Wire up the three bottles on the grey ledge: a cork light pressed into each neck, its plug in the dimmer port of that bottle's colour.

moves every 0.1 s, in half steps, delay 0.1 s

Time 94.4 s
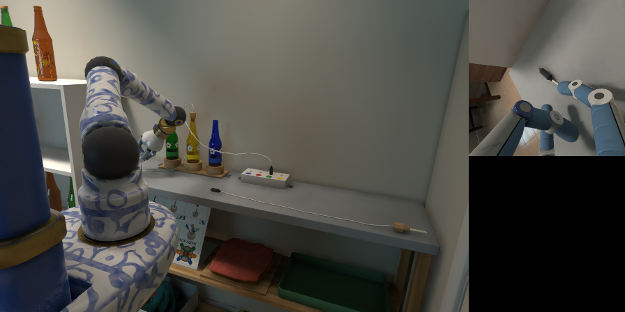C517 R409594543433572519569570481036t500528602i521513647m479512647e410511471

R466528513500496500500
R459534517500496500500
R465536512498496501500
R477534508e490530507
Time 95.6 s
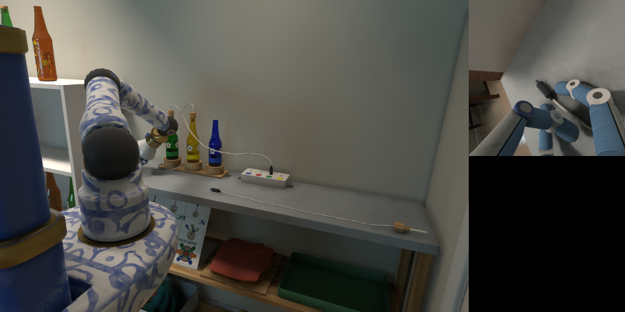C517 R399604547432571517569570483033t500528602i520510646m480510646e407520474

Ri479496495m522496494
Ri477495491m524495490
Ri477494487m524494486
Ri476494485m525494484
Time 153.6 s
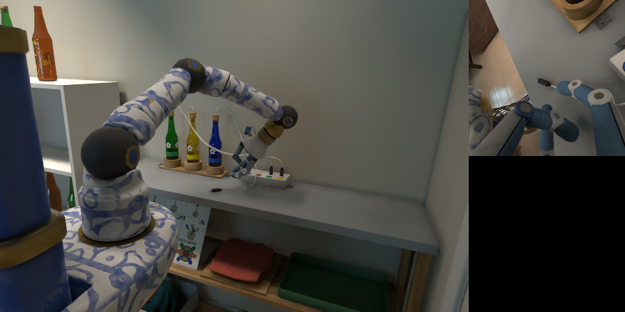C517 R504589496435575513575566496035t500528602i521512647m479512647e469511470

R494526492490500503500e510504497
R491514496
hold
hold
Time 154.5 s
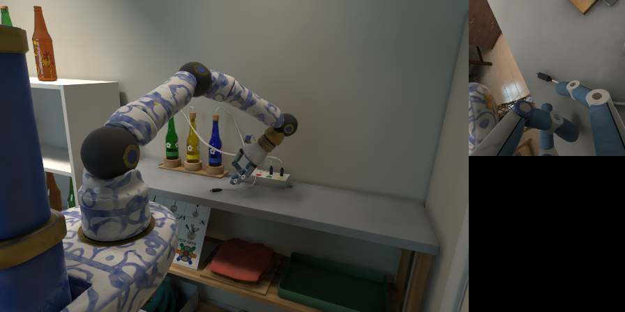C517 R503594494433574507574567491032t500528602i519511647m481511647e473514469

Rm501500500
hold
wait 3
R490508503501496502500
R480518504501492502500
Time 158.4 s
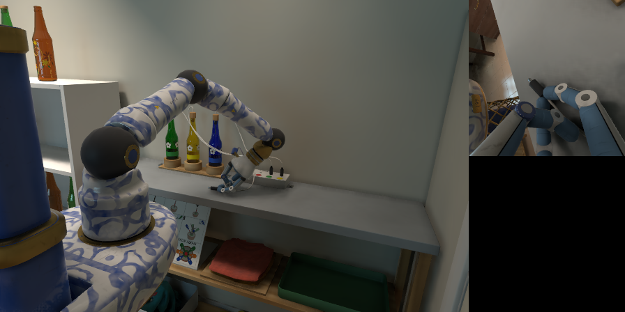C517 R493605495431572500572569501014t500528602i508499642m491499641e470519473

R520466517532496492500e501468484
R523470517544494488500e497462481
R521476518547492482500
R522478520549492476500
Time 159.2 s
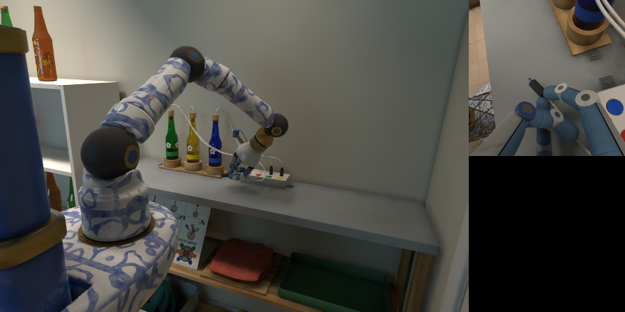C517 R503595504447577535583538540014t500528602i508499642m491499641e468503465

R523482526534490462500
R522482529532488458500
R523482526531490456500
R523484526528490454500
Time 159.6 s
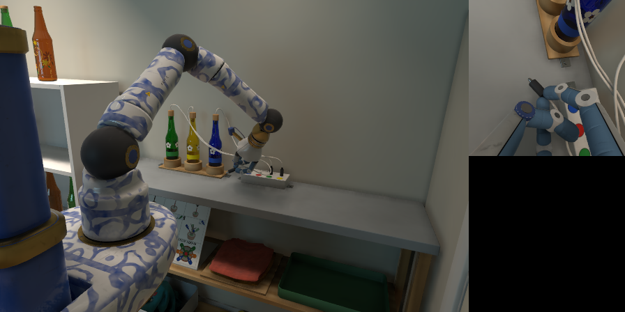C517 R508591510465578552585502553014t500528602i508499642m491499641e464496461

R520484525525490453500
R519484524519492451500
R517484523517492450500e464478492
R516484521514494450500e461482496
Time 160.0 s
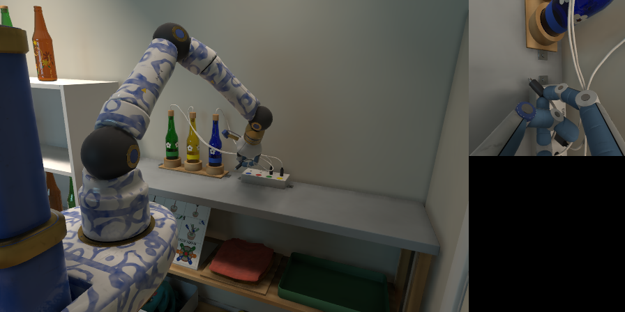C517 R513588516488576564575465556014t500528602i508499642m491499641e459490458

R515486519510494447500
R514488518507496444500
R511490517501496447500
R510494515496498450500
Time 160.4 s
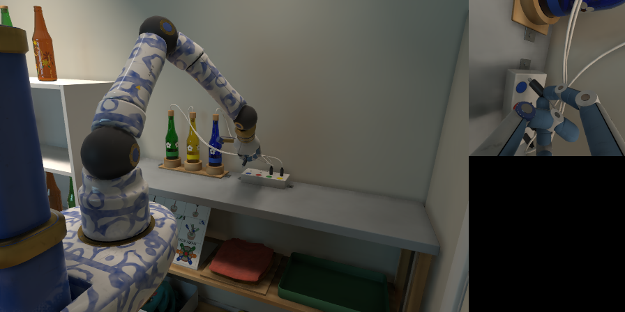C517 R517584521513570570553435555014t500528602i508499642m491499641e451487457

R509496513494500455500
R507504512497500470500
R506512511499500485500
R506510506499500494500
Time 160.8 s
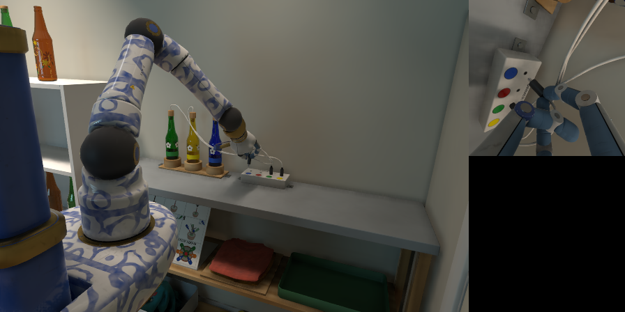C517 R519584523532565569531424557014t500528602i508499642m491499641e442488460

hold
R500500500
hold
hold
R498504501501500497500
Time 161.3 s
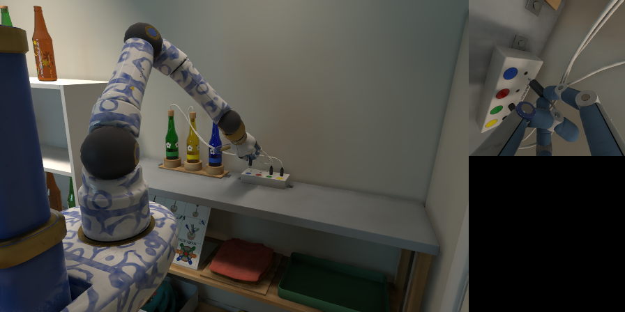C517 R520585524534565568529424558014t500528602i508499642m491499641e441490462

R498508501503498496500
R499510503504498495500
R501510502503498494500
R501510502503498494500
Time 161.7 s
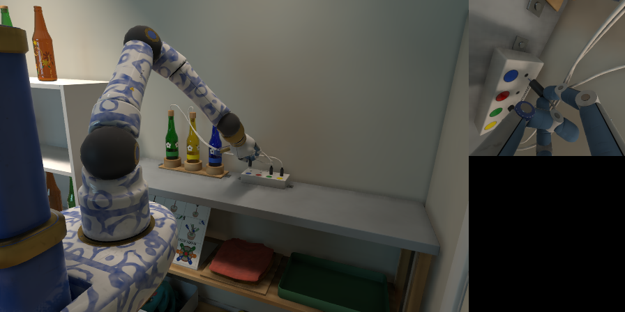C517 R520587524535563570527422557014t500528602i508499642m491499641e440492464

R503508501504498495500
R503506501
R504506503
R504506503
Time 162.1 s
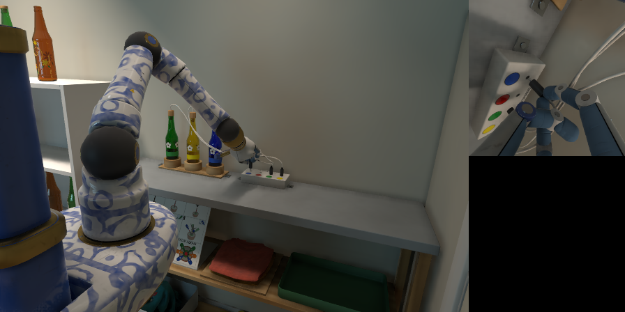C517 R520588525536560572524420555014t500528602i508499642m491499641e439495467

R503506501
R500506500
R498508496
R498510496
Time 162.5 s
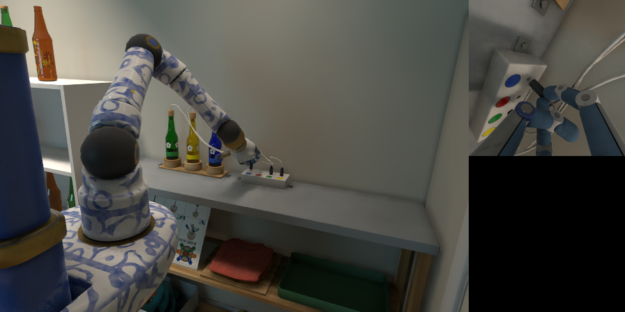C517 R521590525536560572524420555014t500528602i508499642m491499641e440497468

R498510496
R498512496
R498514496
R499516498
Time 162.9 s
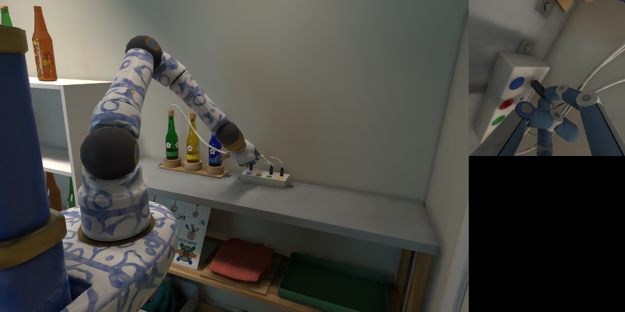C517 R520591525536560572523420555014t500528602i508501642m491501642e439498468

R499516498
R499518498
R498518496
R498518496
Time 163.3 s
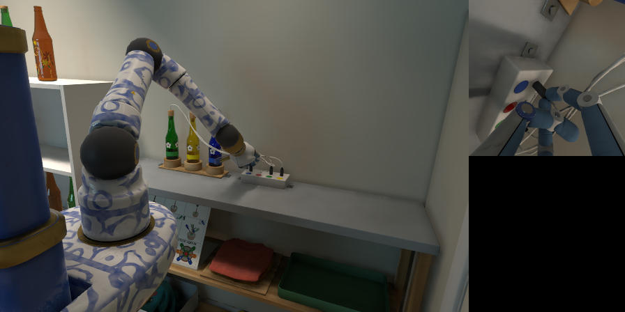C517 R520593524536559572523420555015t500528602i508503643m491503642e439499470

R498520496i487491491m514493491
R498524496m514491490
R499524498i487490491m514491491
R502500504498500501500
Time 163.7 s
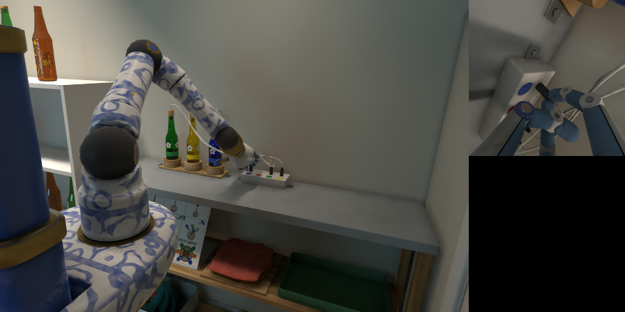C517 R520594523536559573523419554018t500528602i507508643m490507643e439500470

hold
hold
hold
hold
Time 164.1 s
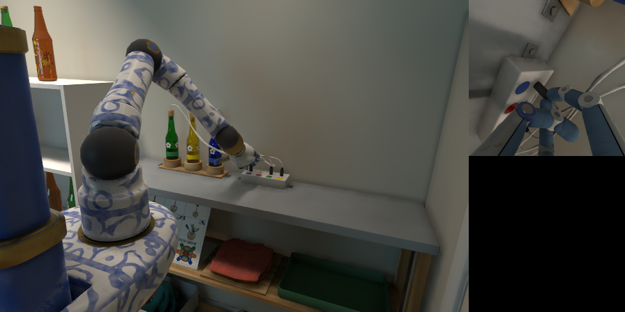C517 R520593524536559572523419554015t500528602i508504643m491504643e439500470

hold
R500508500496500500500i502501498m498501498
Ri512507498m488507498
R500506500498500501500m488507498
Ri513506497m488506497
Ri514507501m487508501
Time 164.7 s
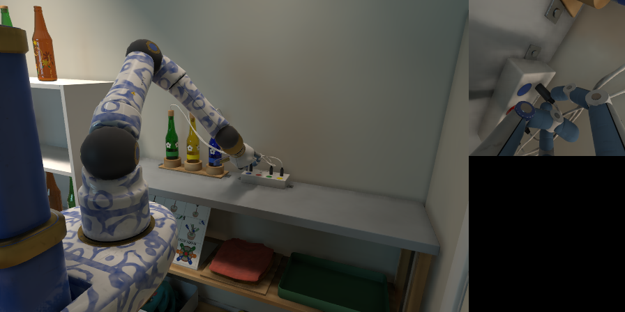C517 R520594524536560572523420556027t500528602i515509641m483509640e439500470

Ri508504505m493505505
R500500500i503502506m498502506
Ri499500505m501500505
hold
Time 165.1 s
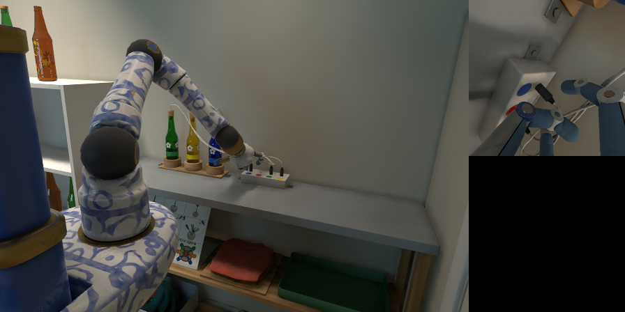C517 R520594524536560572523420555043t500528602i527515644m473515644e439500470

Rm501500501
hold
hold
R494494489
R490486476
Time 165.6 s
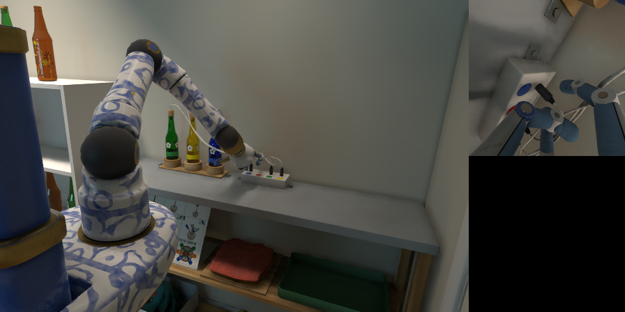C517 R520594524536560572523420555041t500528602i525514646m475514646e439500470

R480472458
R474460442
R470450430
R468444426
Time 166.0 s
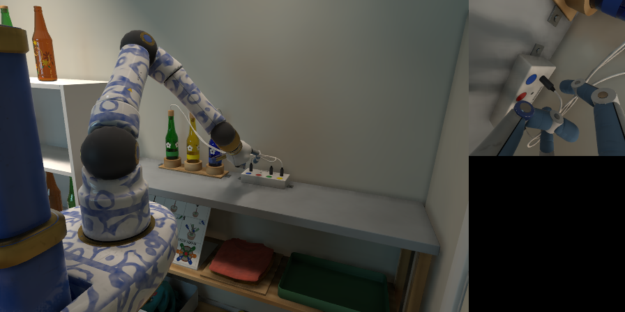C517 R516589516536560572523420555041t500528602i525514646m475514646e436493465

R470444430
R472448434
R478460450e498446424
R488476468
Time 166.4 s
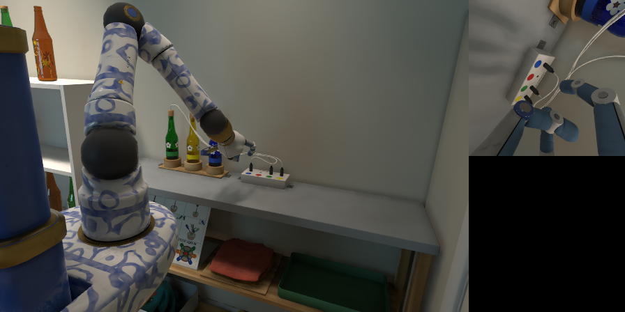C517 R510577501536560572523420555041t500528602i525514646m475514646e433479449

R494490485
hold
R500498500
hold
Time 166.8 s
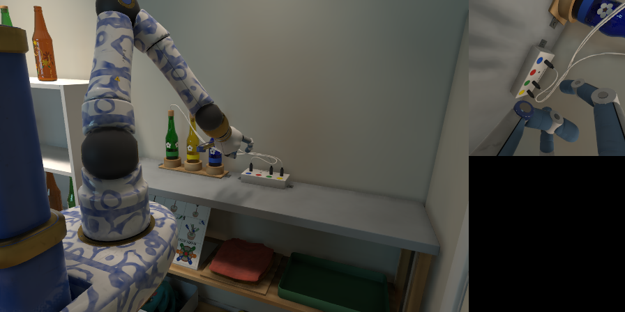C517 R508574497536560572523420555041t500528602i525514646m475514646e433474442

hold
hold
hold
hold
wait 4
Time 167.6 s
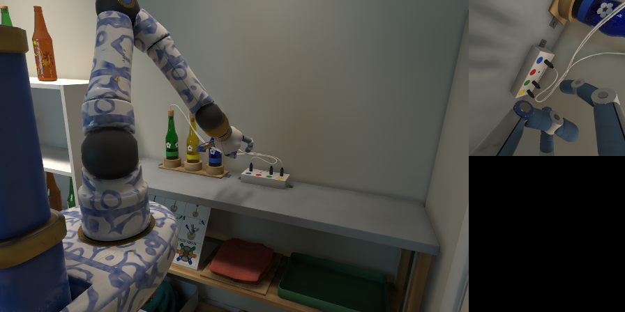C517 R508574497536560572523420555041t500528602i525514646m475514646e433474442

hold
hold
hold
hold
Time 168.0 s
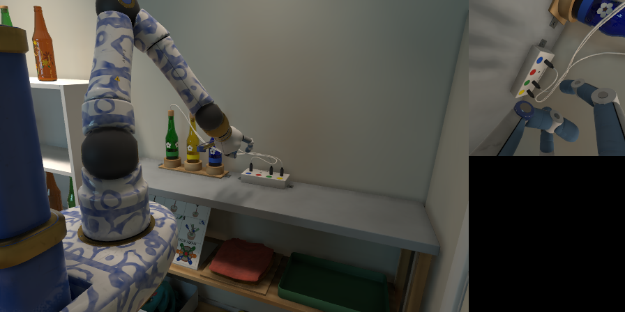C517 R508574497536560572523420555041t500528602i525514646m475514646e433474442

done
